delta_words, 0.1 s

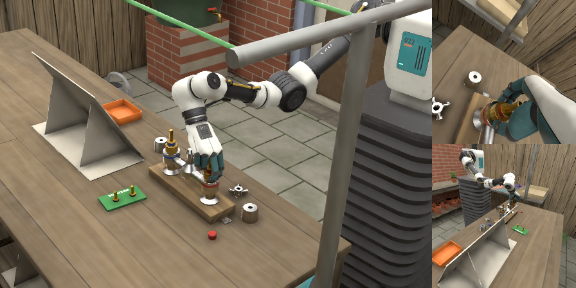R 2 827 1246, 0 100 0, 45 0 -89, 29, tips 15 24 124, 24 68 126, 6 68 125, -10 43 56, -22 42 51. Base. Camera 949, 1 51 86, 100 -2 0

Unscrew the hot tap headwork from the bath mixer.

R right 0 ccw 16 close 14t500501500i500499500m500499500r500500500l500500500 B500500500
